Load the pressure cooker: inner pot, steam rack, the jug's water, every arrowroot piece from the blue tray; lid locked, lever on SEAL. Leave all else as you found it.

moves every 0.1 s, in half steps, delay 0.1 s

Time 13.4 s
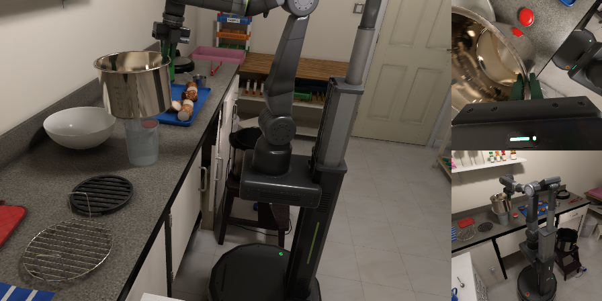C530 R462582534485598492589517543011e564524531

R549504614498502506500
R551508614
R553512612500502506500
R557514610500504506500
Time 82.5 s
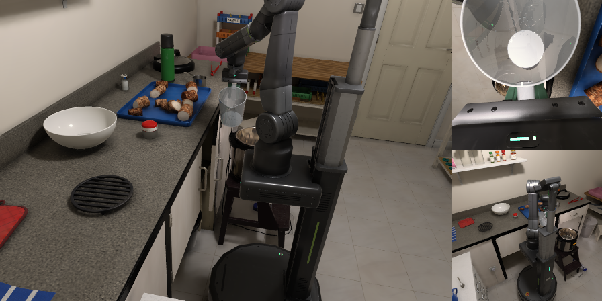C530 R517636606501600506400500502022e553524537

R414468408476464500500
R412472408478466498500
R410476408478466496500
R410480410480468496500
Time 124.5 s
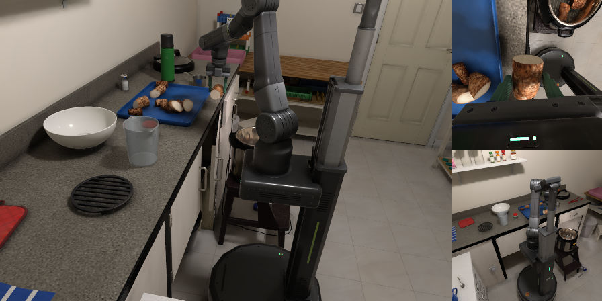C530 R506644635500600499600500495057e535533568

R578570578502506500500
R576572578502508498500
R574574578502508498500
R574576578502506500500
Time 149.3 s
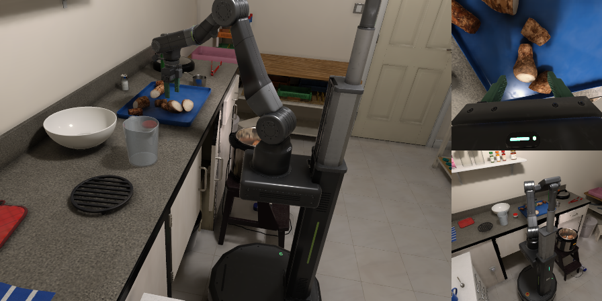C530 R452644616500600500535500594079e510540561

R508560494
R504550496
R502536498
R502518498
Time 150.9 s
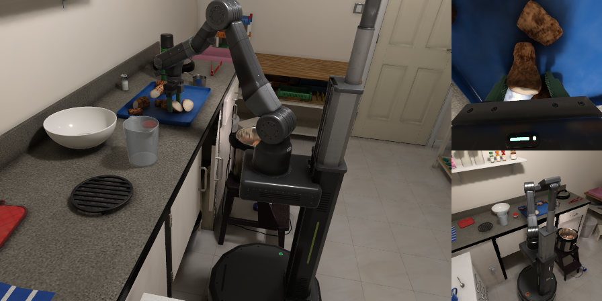C530 R453658615500600500535500594067e506544563

R502498498500500500497
hold
R500498498500500500497
R502498498
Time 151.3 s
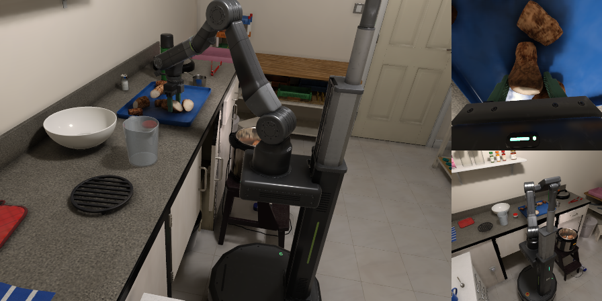C530 R453658615500600500535500594061e506544563

R502498498500500500497
hold
R502498498500500500497
hold
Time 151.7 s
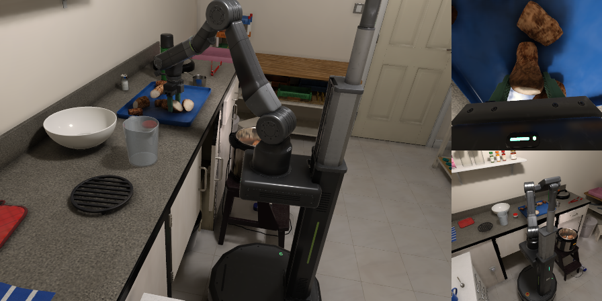C530 R453658615500600500535500594059e506544564

R502498498500500500497
hold
R502498498500500500497
R502494496
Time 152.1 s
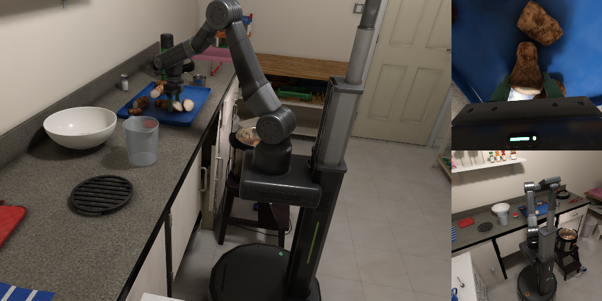C530 R453658615500600500535500594057e506544564

R498476488
R494454478
R490434468
R490426466
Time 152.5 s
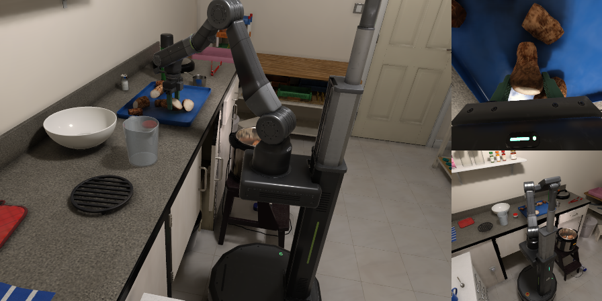C530 R452652612500600500535500594057e509540559

R498434472500506500500
R510448484500512500500
R540454502500526500500
R570454518500540500500
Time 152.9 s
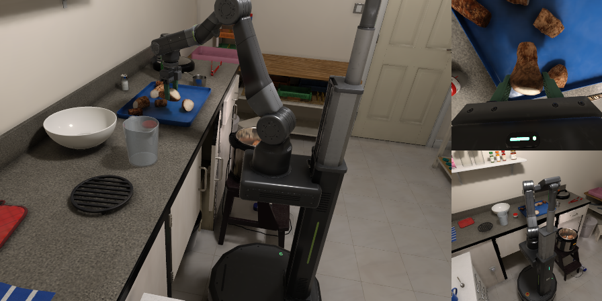C530 R452639608500600500542500591057e516535555

R596464536500552500500
R608478547500562500500
R610490551500566500500
R606500551502566500500
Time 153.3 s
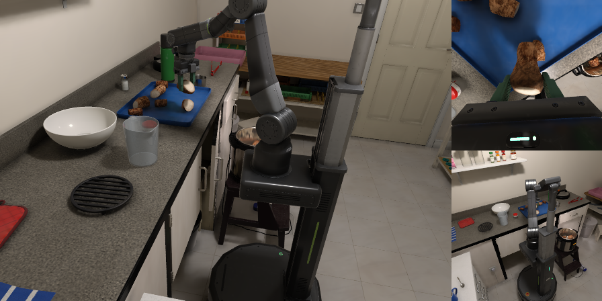C530 R473632616500600499576501565057e529531555

R600514554502566500500
R592526554500566500500
R586538554500566498500
R580548554500566498500
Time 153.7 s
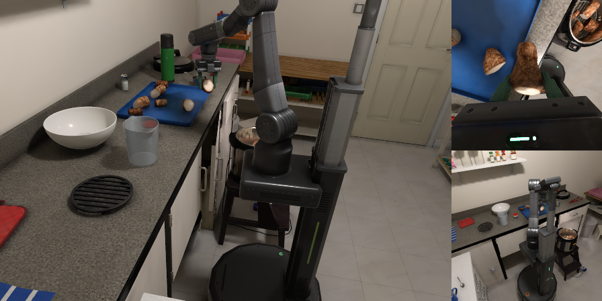C530 R495637629499600500598501520057e534531560

R574556554500566500500
R570562556502566500500
R568566556502566498500
R566568554500566498500
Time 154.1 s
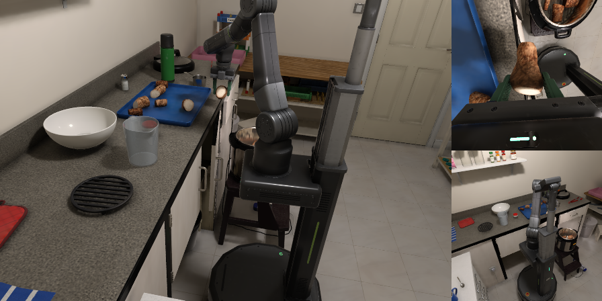C530 R511650641499600500595500469057e534536573

R564572556500566500500
R562576558502566500500
R560578560502564500500
R558580562502564500500
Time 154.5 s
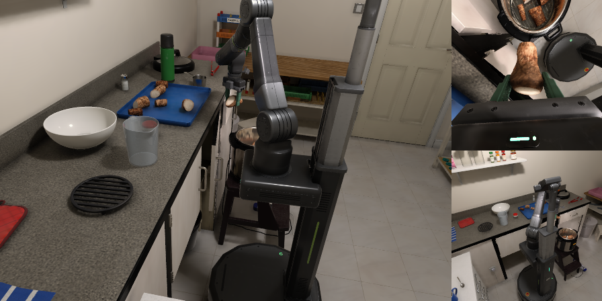C530 R525666655500600500568500426057e535545591

R558584564502566498500
R560588564500564498500
R560594564500562500500
R558598564502558500500
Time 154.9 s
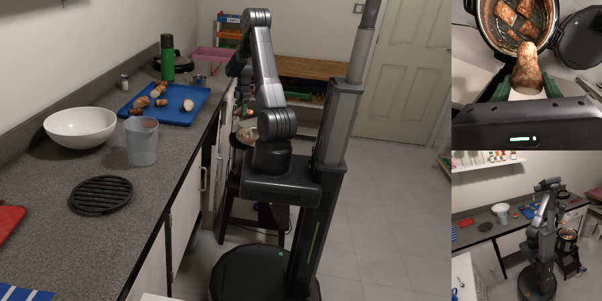C530 R538686669500600499524499403057e539561610

R550600560502552500500
R540602552502544500500
R524592538502532500500
R510580522500520498500
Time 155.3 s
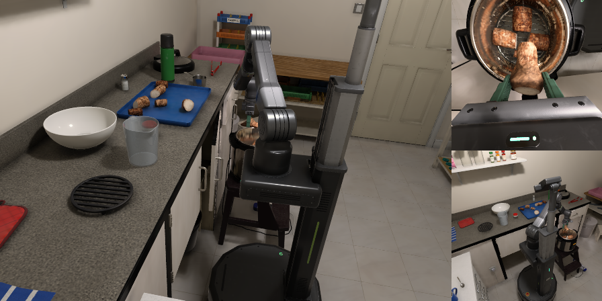C530 R549709682499600500486499401057e543580624

R500576510500510498500
R498578502
R498580498502500500500
R498580498
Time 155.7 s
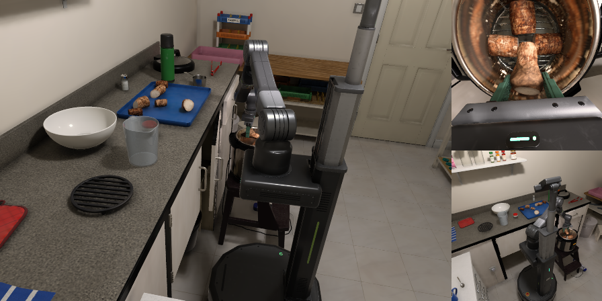C530 R549727684500600499479499402057e542595631

R498564498
R500544498
R500534498
R500528500500500500513
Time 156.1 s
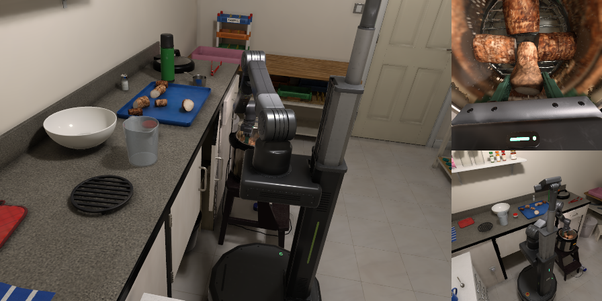C530 R549740684500600500479500402057e541605634

R500516498
hold
hold
hold
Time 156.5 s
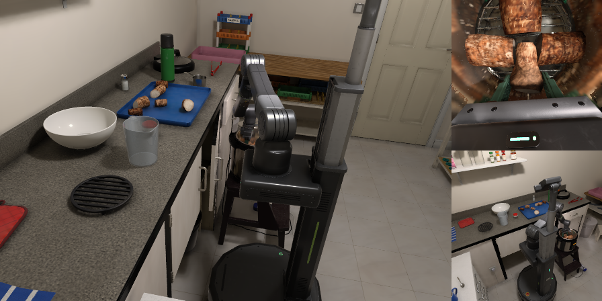C530 R549743684500600499479500402070e541607634

hold
R500496498
R500480498
R500458498
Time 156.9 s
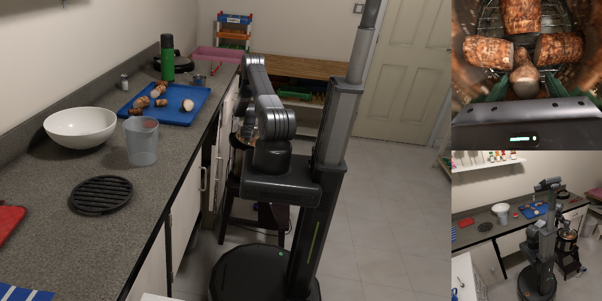C530 R549743684500600499479499402070e541605634

R500432498
R502416498500496500530
R508404494500488500500
R514402492500480500500
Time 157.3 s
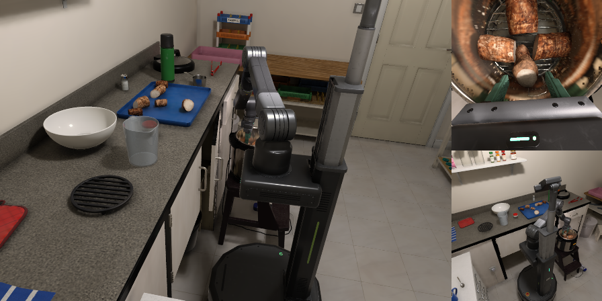C530 R549727684500600500482500402074e543591629

R518408488500472500500
R518422486500468500500
R516442490500472500500
R512462492500482500500
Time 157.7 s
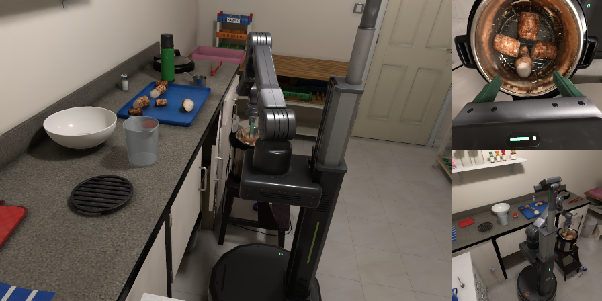C530 R553708681500600500503500400100e546577623

R506480496500490500500
hold
hold
hold
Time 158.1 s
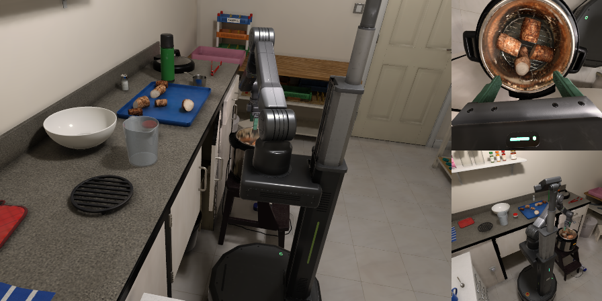C530 R554705681500600500510500400100e546575622

hold
R498500498
R496500498
hold
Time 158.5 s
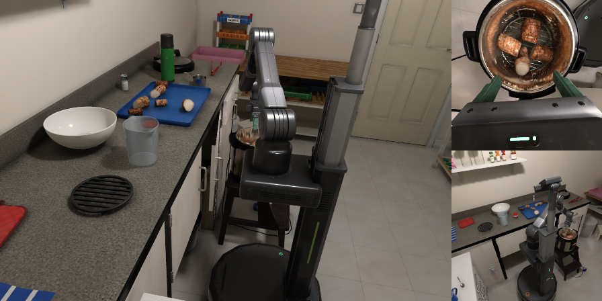C530 R554705681500600500510500400100e546575622

hold
hold
R504480486
R510458472
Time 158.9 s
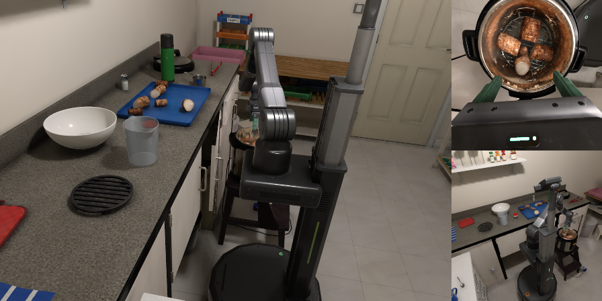C530 R554705681500600500510500400100e546574621

R516436458
R520422450
R520418448
R518426450
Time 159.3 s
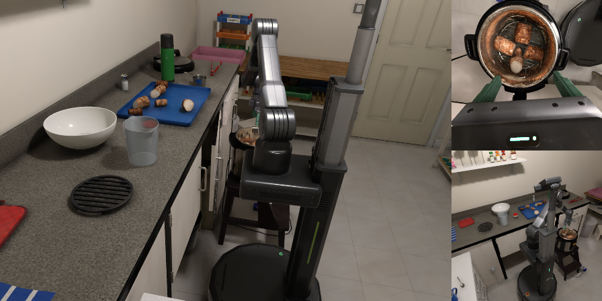C530 R558690671500600501510501400100e549559610

R514444460
R510460474
R504480488
R500494496
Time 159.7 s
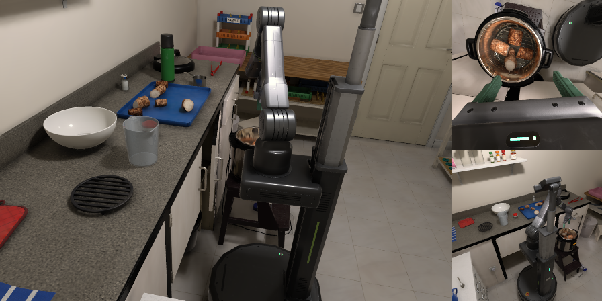C530 R561679664500600501510501400100e551551602

hold
hold
R482484488500494500497
R460466480500488500500
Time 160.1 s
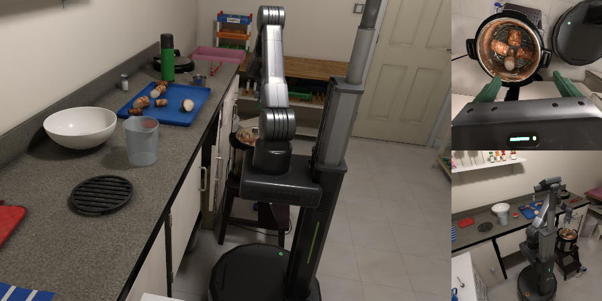C530 R560679664500600500510500401100e550550601

R436446468500476500500
R420434460500464500500
R408426456500452500500
R404422454500444500500
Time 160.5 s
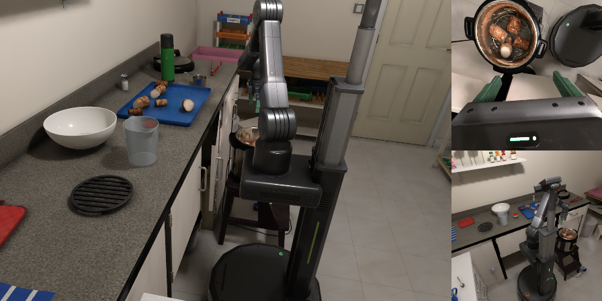C530 R545666657500600501532500405100e544541588

R404424454498438500500
R408428456498434502497
R410432458500434502500
R412438458500434500497
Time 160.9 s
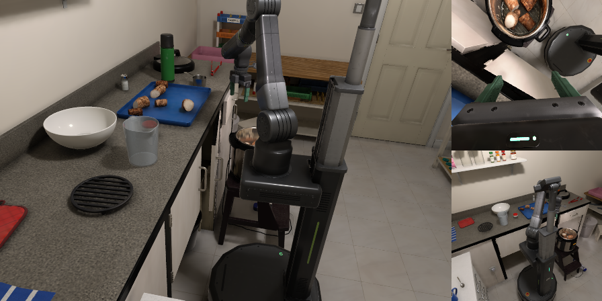C530 R524650647500600500573500431094e539534573

R412444458500432500500
R412450460500432502497
R408458460500434502500
R402472458500434500497
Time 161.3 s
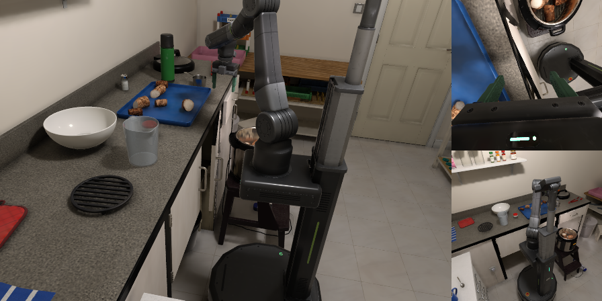C530 R504638638500600501597501477088e535532563

R394488457500434500500
R388504455498438500500
R392516455498448500500
R404524460498460500500
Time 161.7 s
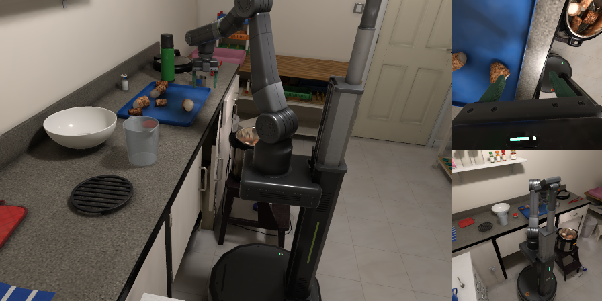C530 R480636628500600500597500525085e525534561

R430522470500474502500
R454516480500486502500
R480506488
hold
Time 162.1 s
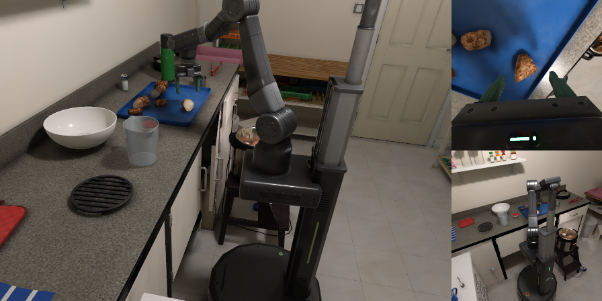C530 R466641623500600500591500542085e519536562

hold
hold
hold
hold
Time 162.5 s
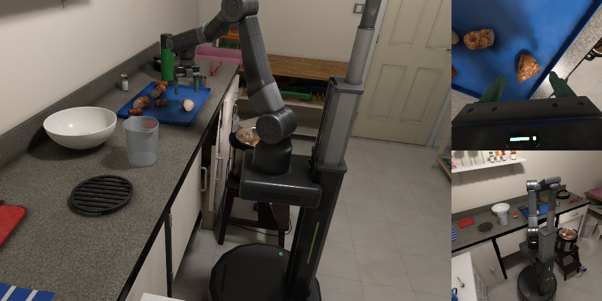C530 R466641623500600500591500542085e519536562

R504498498
hold
hold
hold
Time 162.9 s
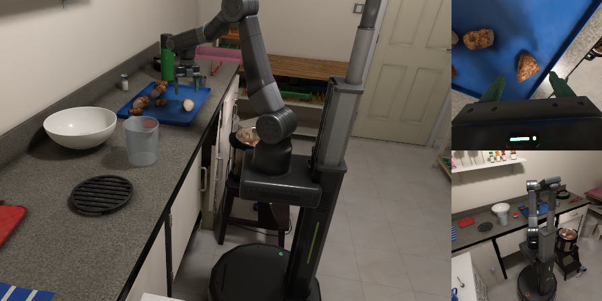C530 R466641623500600500591500542085e519536562

R506506494500484500504
R508514490500468500500
R510520486500460500500
R510524484500456500500
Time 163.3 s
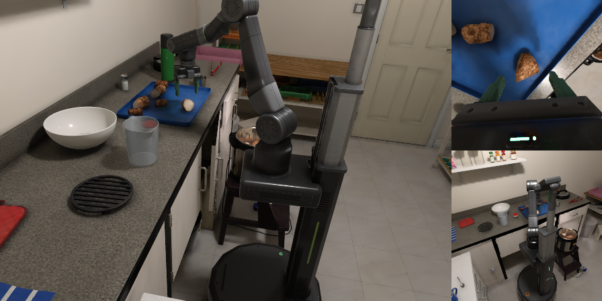C530 R467643622500600500583500556089e519536562

R510528486500460500500
R508534490500470500500
R506542494500482500500
R502544496
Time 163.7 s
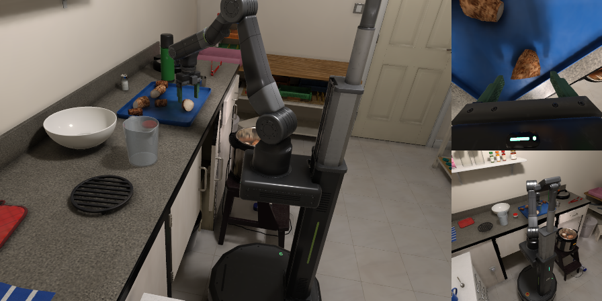C530 R469651619500600500565500576089e517538563

R502538496
R502528498502500502497
R502514498
R502504498500500500500
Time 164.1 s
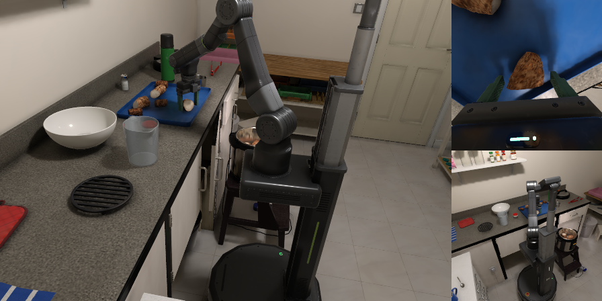C530 R469658619500600500564500577089e514540565

hold
R502498498
R502498496500500500497
hold
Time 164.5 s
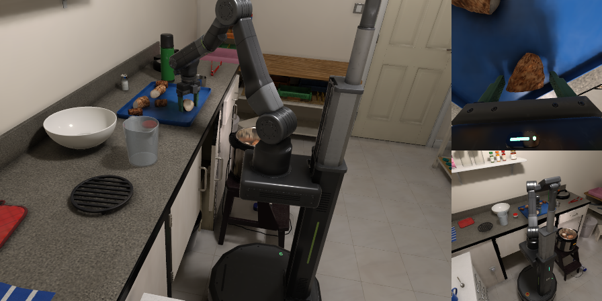C530 R469659619500600500564500577083e514540565

R502498498500500500497
hold
R502498498500500500497
hold
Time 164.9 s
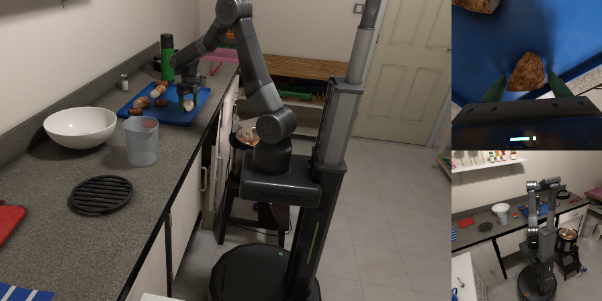C530 R469659619500600500564500577077e514540565

R502498498500500500497
hold
R502498498500500500497
hold
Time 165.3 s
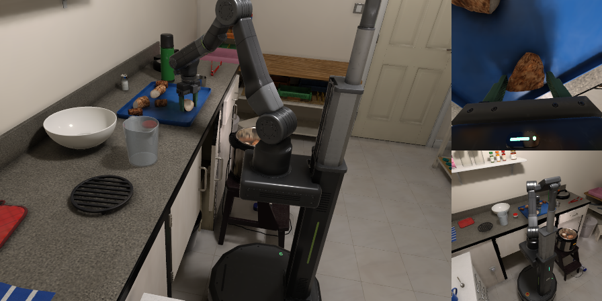C530 R469659619500600500564500577071e514540565

R502498498500500500497
hold
R502498498502500500497
hold
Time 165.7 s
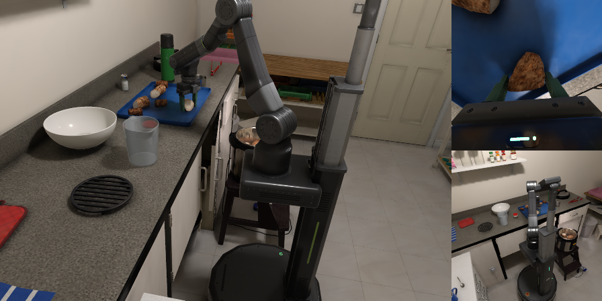C530 R469659619500600500564500577065e514540565

R500498496500500502497
hold
R502498498500500500497
R502498498500500500497
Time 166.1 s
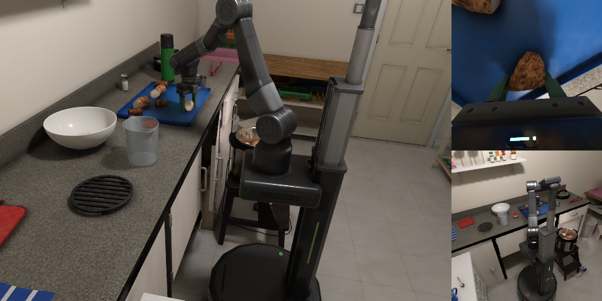C530 R469659619500600500564500577063e514540565

R502498498500500500497
R502500498500500500497
R502500498500500500497
hold
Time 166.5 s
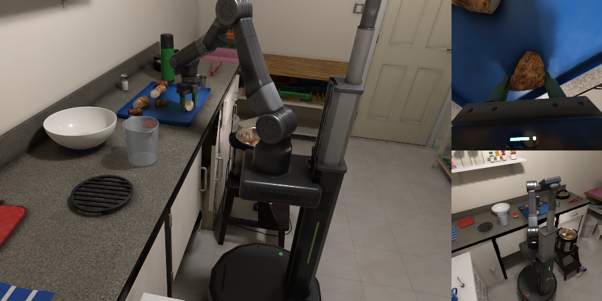C530 R469659619500600500564500577062e514540565

R502500498500500500497
hold
R502494498
R502474498
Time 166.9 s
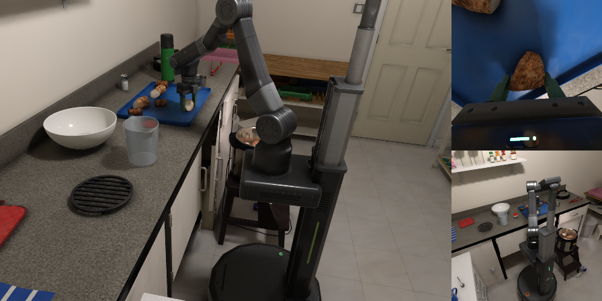C530 R469659619500600500564500577061e514540565

R502450498
R502434498
R506428500500498500500
R524432512500490500500
